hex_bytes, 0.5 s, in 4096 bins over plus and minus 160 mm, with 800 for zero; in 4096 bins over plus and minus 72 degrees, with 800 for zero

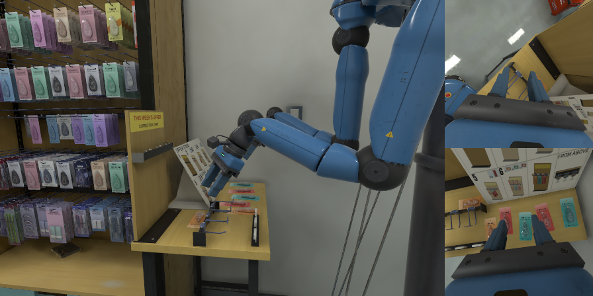R 108 199 1116, -57 82 9, 15 0 99, 52. L -40 219 694, -54 84 5, -42 -32 85, 40. Base. Camera 410, 0 14 99, 100 2 0

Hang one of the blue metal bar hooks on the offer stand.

8008008008008008007287C086E7FF7E680A906929800800800
